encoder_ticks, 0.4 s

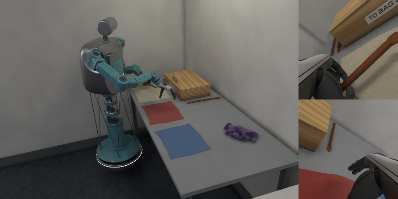R joints 63 24 -76 89 28 -72 67, 559 -94 99, 0 0 -100, 100 0 0, 96, tips 15 -12 123, 21 106 124, 4 106 125. L joints -20 14 -19 134 -32 -96 72, 273 270 33, -1 0 -100, -58 -82 0, 3, tips 18 -34 106, 18 -60 107, 7 -44 64. Torso joints 360. Base. Camera 990 -1803 963, -29 85 -44, 96 28 -8
2767,2326,1180,3056,2363,1229,2808,96,15,-12,123,21,106,124,4,106,125,1817,2212,1828,3573,1679,951,2871,3,18,-34,106,18,-60,107,7,-44,64,360,0,0,2048

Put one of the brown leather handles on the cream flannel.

2767,2326,1180,3057,2363,1229,2809,96,15,-12,123,21,106,124,4,106,125,1850,2210,1746,3555,1668,984,2813,0,18,-37,105,19,-57,106,7,-44,65,360,0,0,2048
